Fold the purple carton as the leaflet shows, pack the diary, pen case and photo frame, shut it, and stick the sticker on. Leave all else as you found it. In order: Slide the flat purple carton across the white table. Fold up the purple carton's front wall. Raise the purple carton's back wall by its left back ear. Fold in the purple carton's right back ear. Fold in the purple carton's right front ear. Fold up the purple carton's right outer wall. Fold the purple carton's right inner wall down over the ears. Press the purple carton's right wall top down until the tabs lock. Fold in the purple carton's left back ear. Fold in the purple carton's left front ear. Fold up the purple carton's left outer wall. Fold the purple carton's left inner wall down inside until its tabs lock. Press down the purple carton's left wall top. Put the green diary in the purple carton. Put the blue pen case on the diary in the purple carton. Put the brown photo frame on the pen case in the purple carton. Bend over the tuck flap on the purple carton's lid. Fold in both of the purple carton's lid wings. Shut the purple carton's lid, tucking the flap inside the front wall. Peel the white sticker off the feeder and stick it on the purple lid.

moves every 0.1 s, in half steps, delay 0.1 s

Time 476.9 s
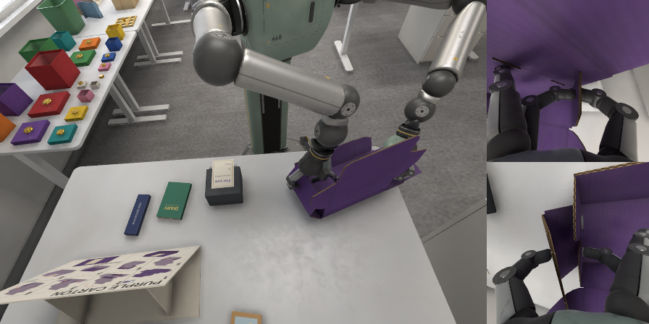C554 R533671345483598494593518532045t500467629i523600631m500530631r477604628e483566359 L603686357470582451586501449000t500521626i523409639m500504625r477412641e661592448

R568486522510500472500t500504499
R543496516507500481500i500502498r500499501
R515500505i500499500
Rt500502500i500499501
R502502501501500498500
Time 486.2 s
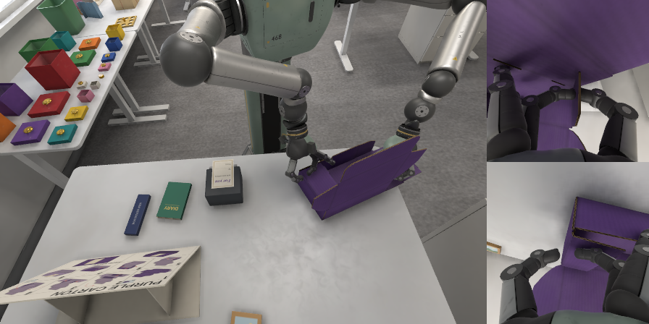C554 R533670349516587453580516557020t500479629i523603629m500517629r477603629e467565359 L603686357470582451586501450000t500521626i523409639m500504625r477412641e661592448

R510528501525500483500i500497503
R508530501524500487500i500497502m500509506
R507532498522500493500i500499500
R506530500520500497500i500501498
R504530499518498502500t500501500i500505495
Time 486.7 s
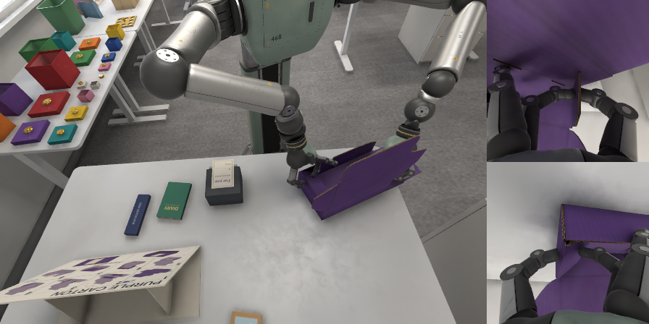C554 R536677349527592472581494559029t500478629i523598633m500525633r477603629e454573359 L603686357470582451586501450000t500521626i523409639m500504625r477412641e661592448

R504532499515498505500t500503499i500504497m500495497r500499501
R504532501511498506500t500506498i500500501m500489494r500496504e521512495
R502532501511498506500t500509496i500496503m500484492r500494505e523508495
R504532501511496506500t500513494i500494505m500483491r500494505
R506530502511496504500t500513494i500494505m500488495r500494505
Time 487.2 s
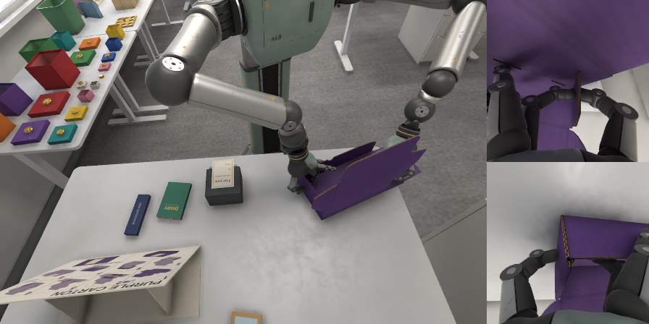C554 R536684349523596483580491559022t500478628i523601630m500518628r477600632e457575358 L603686357470582451586501450000t500521626i523409639m500504625r477412641e661592448

R506534502511498504500t500511496i500494505m500492498r500494505
R508528503507498505500t500510497m500492498r500493505
Rt500507498i500494505m500495499
Rt500505499i500494505m500497500
R508512501t500504500i500494505m500500501r500496502
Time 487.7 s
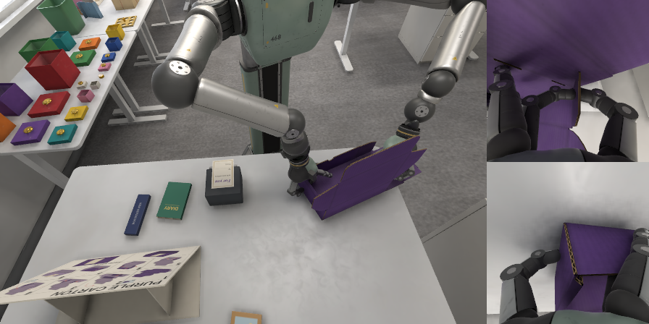C554 R535688349520597489580490560017t500480627i523597634m500514627r477590639e459578358 L603686357470582451586501450000t500521626i523409639m500504625r477412641e661592448

Rt500503500i500494505m500502502r500496502
Rt500502500m500503501
Ri500498502
Rt500502500i500500499m500502501r500503498
Rt500502500i500502498r500506496
